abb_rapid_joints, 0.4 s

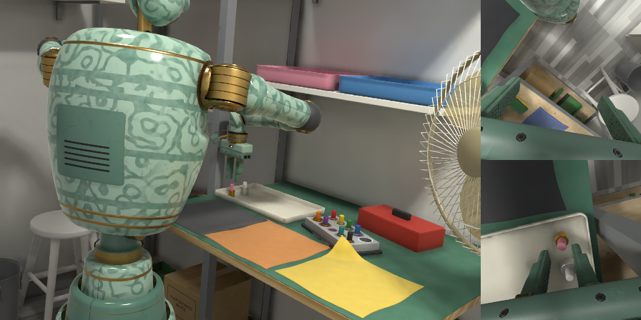R joints 83 33 -90 97 -135 100 -117, 489 -136 77, -1 1 -100, 48 88 0, 31. L joints 108 49 -91 138 132 -108 124, 341 170 232, 0 0 -100, 0 100 0, 110. Torso joints 281. Base. Camera -1096 -669 519, 93 30 -22, 33 -94 8
T_ROB_R: MoveAbsJ [82.7,32.7,-89.7,97.4,-135.4,99.5,-116.8], vmax, fine, tool0;
T_ROB_R: g_MoveTo 30.8;
T_ROB_L: MoveAbsJ [108.0,48.6,-91.4,137.8,132.0,-108.5,123.9], vmax, fine, tool0;
T_ROB_L: g_MoveTo 110.0;
Set_torso [280.7];
Set_base [0.0,0.0,0.0];

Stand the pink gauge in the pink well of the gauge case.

T_ROB_R: MoveAbsJ [79.3,31.6,-90.5,94.6,-136.9,95.6,-116.1], vmax, fine, tool0;
